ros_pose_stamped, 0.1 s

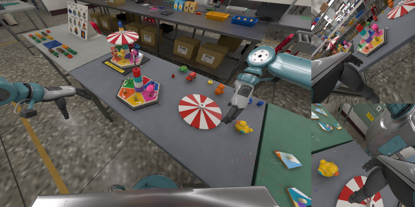R 411 -333 95, 2 0 -100, -83 56 -2, 87, tips 15 -5 124, 21 98 126, 4 98 125. L 452 331 110, 0 0 -100, -87 50 0, 96, tips 15 12 123, 21 -106 124, 4 -106 125. Base. Camera 171 -3 484, 61 -2 -79, -3 -100 0
right_pose: {position: {x: 0.4108, y: -0.3327, z: 0.0951}, orientation: {x: -0.469, y: 0.883, z: -0.007, w: 0.009}}
right_gripper: {position: 0.0874}
right_thumb: {thumb_x: 0.0152, thumb_y: -0.0047, thumb_z: 0.1242}
right_index: {index_x: 0.0211, index_y: 0.0977, index_z: 0.1256}
right_middle: {middle_x: 0.0041, middle_y: 0.0977, middle_z: 0.1252}
left_pose: {position: {x: 0.4524, y: 0.3306, z: 0.1097}, orientation: {x: 0.501, y: -0.865, z: 0.003, w: 0.000}}
left_gripper: {position: 0.0960}
left_thumb: {thumb_x: 0.0152, thumb_y: 0.0120, thumb_z: 0.1231}
left_index: {index_x: 0.0212, index_y: -0.1057, index_z: 0.1242}
left_middle: {middle_x: 0.0041, middle_y: -0.1062, middle_z: 0.1253}
base: {forward: 0.0000, left: 0.0000, turn_left: 0.000}

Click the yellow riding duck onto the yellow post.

right_pose: {position: {x: 0.3934, y: -0.3682, z: 0.0911}, orientation: {x: -0.541, y: 0.841, z: -0.002, w: 0.002}}
right_gripper: {position: 0.0869}
right_thumb: {thumb_x: 0.0152, thumb_y: -0.0045, thumb_z: 0.1243}
right_index: {index_x: 0.0210, index_y: 0.0975, index_z: 0.1256}
right_middle: {middle_x: 0.0043, middle_y: 0.0982, middle_z: 0.1252}
base: {forward: 0.0001, left: 0.0002, turn_left: 0.000}
